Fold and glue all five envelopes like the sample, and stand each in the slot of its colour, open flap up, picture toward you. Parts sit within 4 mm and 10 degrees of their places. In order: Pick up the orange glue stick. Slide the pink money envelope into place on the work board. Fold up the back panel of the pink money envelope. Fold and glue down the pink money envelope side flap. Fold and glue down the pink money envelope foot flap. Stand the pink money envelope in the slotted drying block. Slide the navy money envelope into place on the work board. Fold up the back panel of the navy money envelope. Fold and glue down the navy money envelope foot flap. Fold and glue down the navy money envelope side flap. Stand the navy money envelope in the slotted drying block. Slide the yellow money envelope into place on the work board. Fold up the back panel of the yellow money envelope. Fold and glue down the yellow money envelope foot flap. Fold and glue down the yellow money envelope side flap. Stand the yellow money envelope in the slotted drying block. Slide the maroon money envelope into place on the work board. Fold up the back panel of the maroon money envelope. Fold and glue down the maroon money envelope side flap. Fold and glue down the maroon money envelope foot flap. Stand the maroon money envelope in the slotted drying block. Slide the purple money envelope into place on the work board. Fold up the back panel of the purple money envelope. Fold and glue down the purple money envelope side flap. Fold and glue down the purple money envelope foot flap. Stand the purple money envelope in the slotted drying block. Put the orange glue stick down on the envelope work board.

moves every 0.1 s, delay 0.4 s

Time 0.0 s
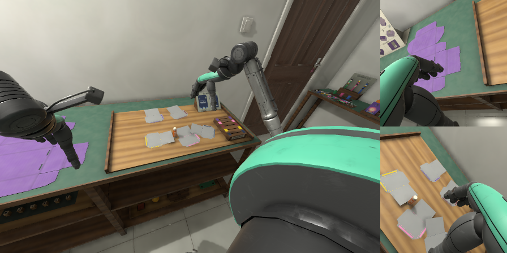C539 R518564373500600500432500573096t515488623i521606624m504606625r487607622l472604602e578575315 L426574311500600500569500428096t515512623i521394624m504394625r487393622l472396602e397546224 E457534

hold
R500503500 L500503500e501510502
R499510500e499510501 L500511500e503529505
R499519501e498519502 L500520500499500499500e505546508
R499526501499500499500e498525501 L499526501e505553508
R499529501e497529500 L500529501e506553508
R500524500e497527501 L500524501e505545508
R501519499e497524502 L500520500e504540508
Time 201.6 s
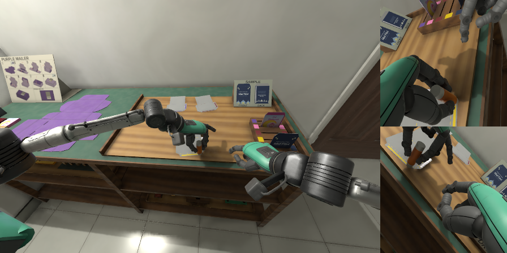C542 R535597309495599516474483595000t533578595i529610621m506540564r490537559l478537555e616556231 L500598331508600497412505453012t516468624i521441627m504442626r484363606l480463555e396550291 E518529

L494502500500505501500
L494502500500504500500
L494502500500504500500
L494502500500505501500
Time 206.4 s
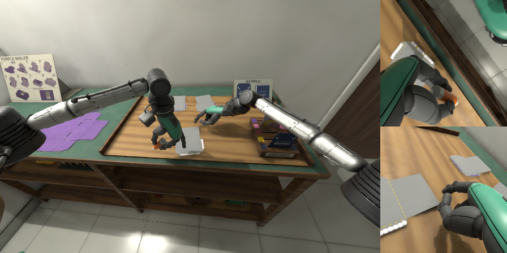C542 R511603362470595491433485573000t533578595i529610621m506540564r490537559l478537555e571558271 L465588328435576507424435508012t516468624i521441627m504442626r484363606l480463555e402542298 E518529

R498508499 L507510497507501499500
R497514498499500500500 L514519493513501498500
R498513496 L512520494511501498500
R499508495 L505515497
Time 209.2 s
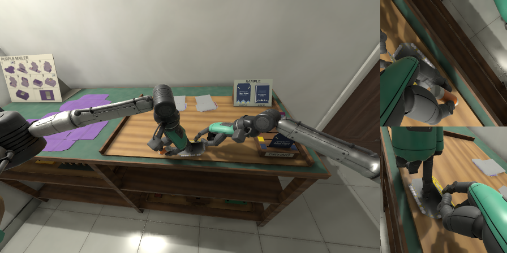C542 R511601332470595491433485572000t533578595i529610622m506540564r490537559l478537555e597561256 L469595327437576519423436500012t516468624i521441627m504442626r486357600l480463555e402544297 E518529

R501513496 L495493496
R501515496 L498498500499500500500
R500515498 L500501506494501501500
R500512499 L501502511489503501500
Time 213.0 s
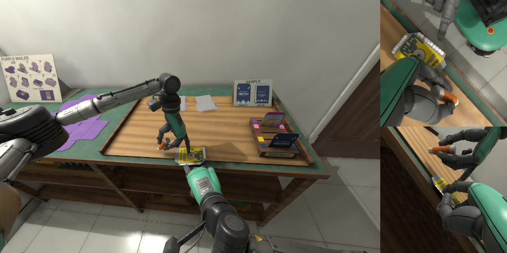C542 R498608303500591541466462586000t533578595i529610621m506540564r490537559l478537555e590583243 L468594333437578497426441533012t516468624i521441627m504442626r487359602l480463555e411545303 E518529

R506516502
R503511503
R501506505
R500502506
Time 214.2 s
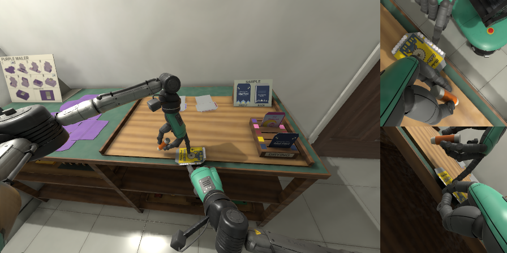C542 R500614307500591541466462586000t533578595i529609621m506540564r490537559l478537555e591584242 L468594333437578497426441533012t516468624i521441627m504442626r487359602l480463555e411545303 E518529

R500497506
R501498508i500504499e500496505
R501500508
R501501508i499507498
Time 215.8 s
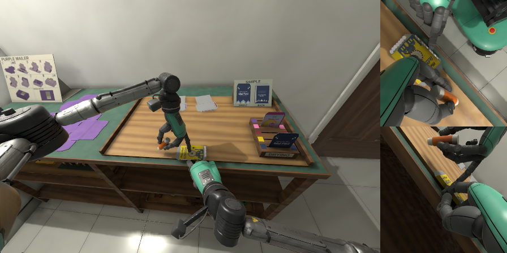C542 R500612311500591541465462586000t533578595i529606623m506540564r490537559l478537555e590582244 L468593333437578497425441532012t516468624i521441627m504442626r482358601l480463555e411545303 E518529

R514500517491493515500i501492504e519479496
R509502523491493515500i501493503
R507503526490494515500
R506503525491495514500
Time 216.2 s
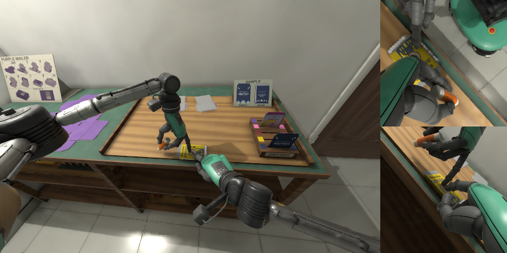C542 R506609313482594530465465587000t533578595i528618618m506540564r490537559l478537555e599577240 L468593333437578497426441532012t516468624i521441627m504442626r483357600l480463555e411545303 E518529

R504507517495497509500
R501511506 L499502498
R499509500 L499496498
L499489498
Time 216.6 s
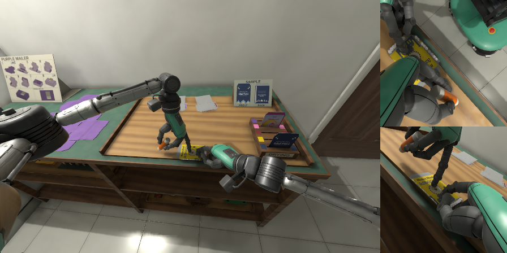C542 R509610322460590515464469588000t533578595i529610621m506540564r490537559l478537555e605569241 L468594333437578497426441532012t516468624i521441627m504442626r483357600l480463555e411545303 E518529

L500488497r500502502
R500504498i499497501 L501493494
R499504492 L501496493
R498503484 L501497493
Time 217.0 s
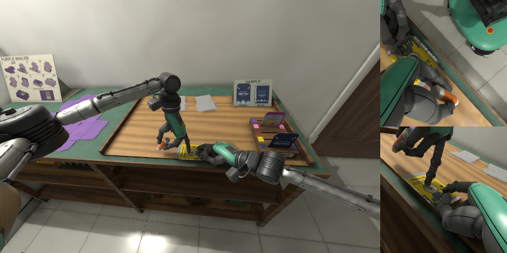C542 R509612325454588513464469588000t533578595i529612621m506540564r490537559l478537555e604567243 L467592333436577496427440533012t516468624i521441627m504442626r484359602l480463555e411545303 E518529

R498503480i499496501 L501497493
R498503480i499495502r499500499 L501498493
R498503487 L500504495
Ri499494502 L500511498
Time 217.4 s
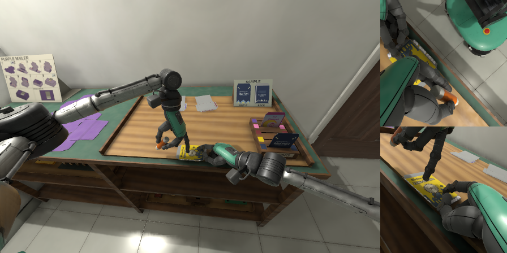C542 R509612323455588513464469588000t533578595i529612620m506540564r490538559l478537555e605568242 L468589330435576496428439533012t516468624i521441627m504442626r484360603l480463555e411544303 E518529

R500503498 L500514500
R500502498 L500513500
R499495498i499493502r500501499 L500508500
R500488497
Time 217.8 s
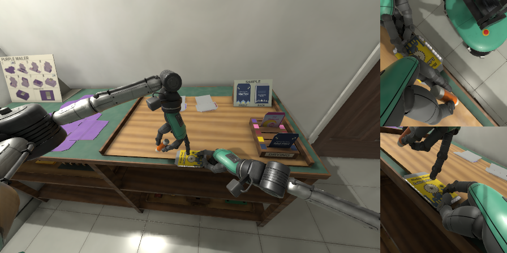C542 R508612318455588513464469588000t533578595i529612620m506540564r490538559l478537554e606570238 L468590328435576496428439533012t516468624i521441627m504442626r484360603l480463555e410544303 E518529

R509486493499500500500i499495502r501500500 Lr497498498
R520491486i501503500
R526498482i501505499
R525503482e517484477 Lr496499499
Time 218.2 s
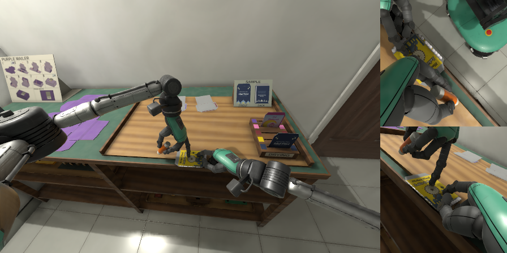C542 R508611317455588512464469588000t533578595i528607622m506540564r490538558l478537554e606569238 L469593328436577497426441533012t516468624i521441627m504442626r486361604l480463555e410546302 E518529

R516504489e511489486
hold
hold
hold
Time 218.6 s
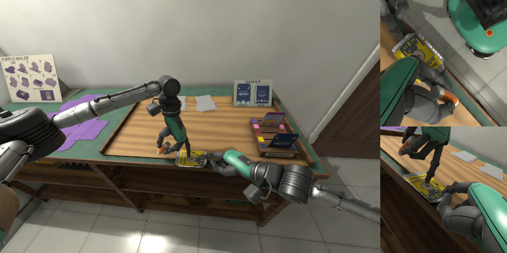C542 R517608311455588512464469588000t533578595i529609622m506540564r490538558l478537554e612565232 L468593328437578497426441533012t516468624i521441627m504442626r486361604l480463555e409546302 E518529

R491499511
R483499521
R479502526
R481506525
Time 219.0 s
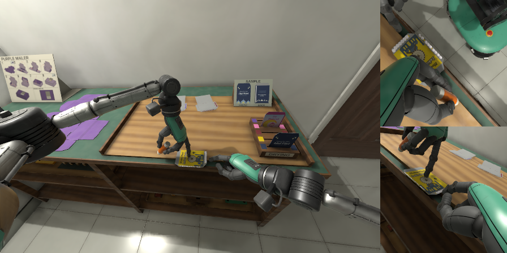C542 R519608309455588512464470588000t533578595i529610622m506540564r490538558l478537554e615562228 L468593328437578497426442533012t516468624i521441627m504442626r486361604l480463555e409546302 E518529

R489510516
R497513506 L499503499
R501510501 L499496499
L500490500
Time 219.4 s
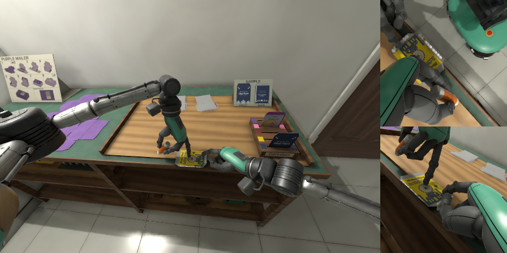C542 R512609317455588511464470588000t533578595i529610622m506540564r490538558l478537554e610565236 L468593328437578497426441533012t516468624i521441627m504442626r486361603l480463555e409546302 E518529

L501489501r499501501
R500504499i499498501 L501493500e503494502
R500503494r499500500 L502496500
R499503490i498497501 L502496500
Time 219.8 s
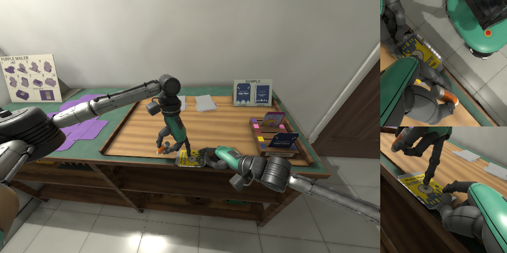C542 R510612320454588512464469588000t533578595i530611621m506540564r490538558l478537554e606568239 L468592328436577496427440533012t516468624i521441627m504442626r483360602l480463555e409545302 E518529

R499503487 L502497500
R499503487 L502498500
R499503491i499495502 L501504500
Ri499494502 L500511500
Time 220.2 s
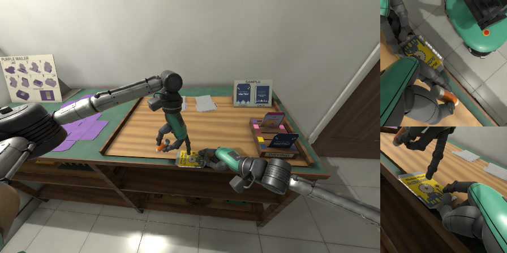C542 R510612319454588513464469588000t533578595i529612621m506540564r490538559l478537554e606568238 L469590328435576496428439533012t516468624i521441627m504442626r482360603l480463555e411544303 E518529

L500514500
R500501499i499493503 L500513500
R499494498i499493503r501500500 L500508499
R500488498i499493503 Lr498499499
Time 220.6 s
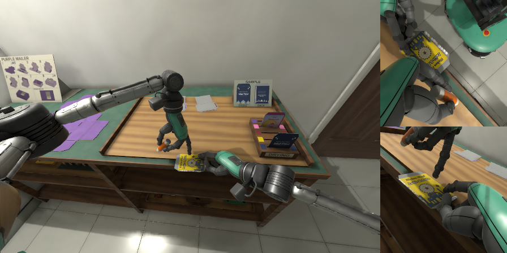C542 R510613315454588513464469588000t533578595i529613620m506540564r490538559l478537554e607569236 L469590328435576496428439533012t516468624i521441627m504442626r482360603l480463555e411544303 E518529

R509487494
R520490489i501502499 Lr497499499
R525497485i501504498
R523503485
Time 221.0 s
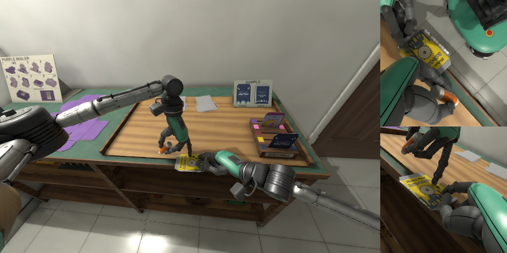C542 R510611315454588512464469588000t533578595i528607622m506540564r490538559l478537554e607569236 L470593328437577497426441533012t516468624i521441627m504442626r484361604l480463555e411545303 E518529

R514504491
R505502497i500501500
hold
hold
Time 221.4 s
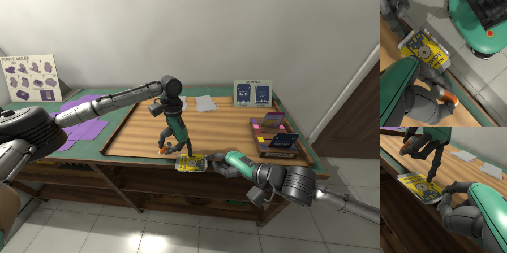C542 R518608310455588512464469588000t533578595i529608622m506540564r491538559l478537554e613564230 L470594328437578497426441533012t516468624i521441627m504442626r484361604l480463555e410546303 E518529

R502507501
R503513500e500501501
R501514500
R499511501
R496506501
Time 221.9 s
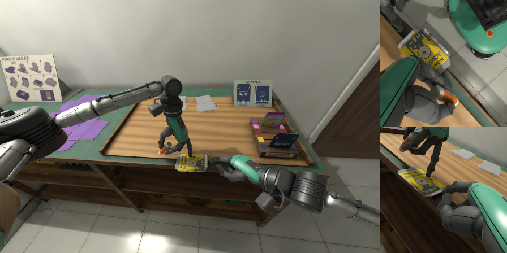C542 R520609308455588512464470588000t533578595i529610621m506540564r491538559l478537554e615563227 L470594328437578497426441533012t516468624i521441627m504442626r484361604l480463555e410546303 E518529

R494502501
R494500501
R495500501
R496498500
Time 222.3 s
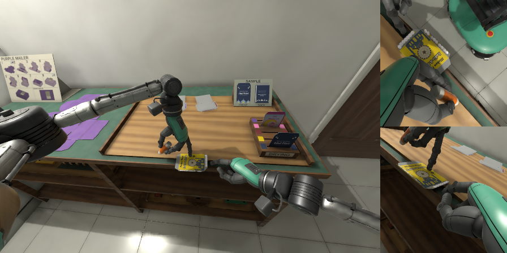C542 R520613308455588512464470588000t533578595i529610621m506540564r491538559l478537554e614564227 L470593328437578497426442533012t516468624i521441627m504442626r484361604l480463555e410545302 E518529

R497496500
R497494501
R497494501
R496495501i501501499
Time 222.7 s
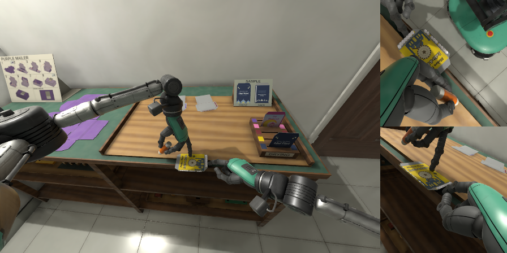C542 R518614308455588512464470588000t533578595i529610621m506540564r491538559l478537554e613565228 L470593328437578497426441533012t516468624i521441627m504442626r484361603l480463555e410545302 E518529

R495496501
R494496501i501502499
R493498501i502502499
R493500501i503502499
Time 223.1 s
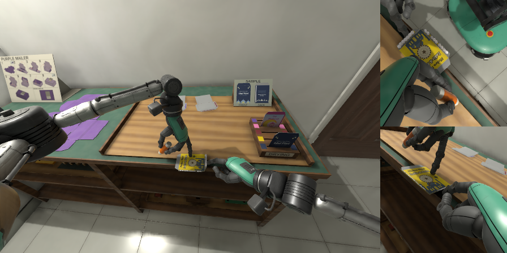C542 R517612308455588512464470588000t533578595i528609622m506540564r491538559l478537554e613565228 L470593328437578497426441533012t516468624i521441627m504442626r484360603l480463555e410545302 E518529

R494502501i502502499
R496503501i501501500
R497505500i501500500
R498506500
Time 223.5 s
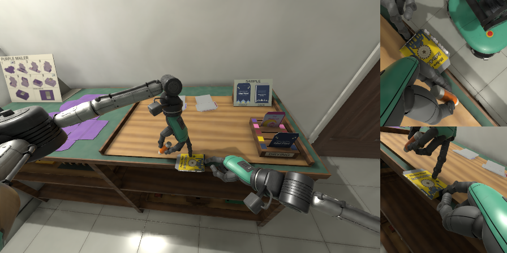C542 R515610309455588512464470588000t533578595i528609621m506540564r491538559l478537554e612566230 L470593328437578497426441533012t516468624i521441627m504442626r484360603l480463555e410545302 E518529

R499506500i500500501 L499504500
Ri499499501
R500502500
R499496501i498496502
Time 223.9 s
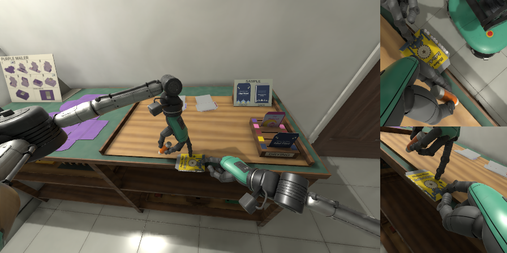C542 R513611309455588512464470588000t533578595i530611621m506540564r491538559l478537554e611568230 L470593328437578497426441533012t516468624i521441627m504442626r484360603l480463555e410545302 E518529

R498489501
R494483499501504497500i498497501
R491483496503508495500i499499500
R489489494505511494500i500501499
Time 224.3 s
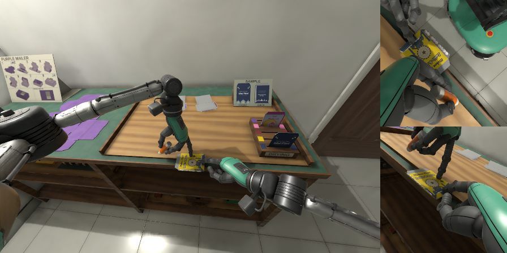C542 R512612309454588513464469588000t533578595i531613620m506540564r491538559l478537554e610569230 L470593328437578497426441533012t516468624i521441627m504442626r483359602l480463555e410545303 E518529

R489495494506513494500e483523500
R488498495507515494500e479525502
R487499495507515493500
R486500494506514493500
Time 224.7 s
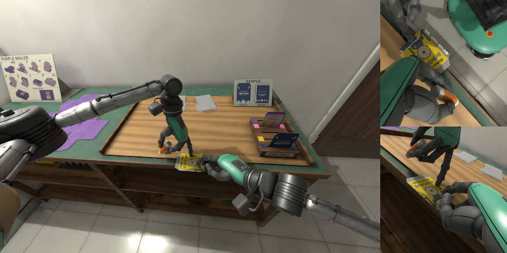C542 R510606308458589516468469589000t533578595i528609622m506540564r491538559l478537554e609570230 L470593328437578497426441533012t516468624i521441627m504442626r483359601l480463555e410545302 E518529

R487500494506514493500
R487500495507514493500
R487500495507514493500
R487501495506514493500
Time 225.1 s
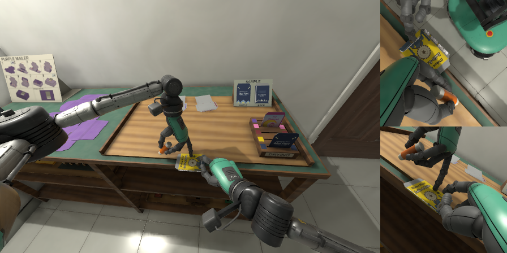C542 R506605306472590532484463591000t533578595i529610621m506540564r491538559l478537554e601581231 L470593328437578497426441533012t516468624i521441627m504442626r483359601l480463555e410545303 E518529

R487500495506514493500e465515510
R487500495507514493500e464512510
R488500495506514494500e465510508
R493500497504509496500
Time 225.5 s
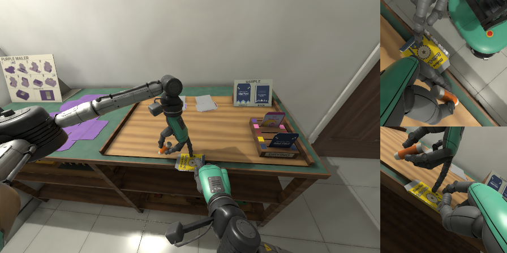C542 R501605304488589544499455589000t533578595i529610621m506540564r491538559l478537554e588591234 L470593328437578497426441533012t516468624i521441627m504442626r483359601l480463555e410546303 E518529

R497500499
hold
hold
R507502508496494500500
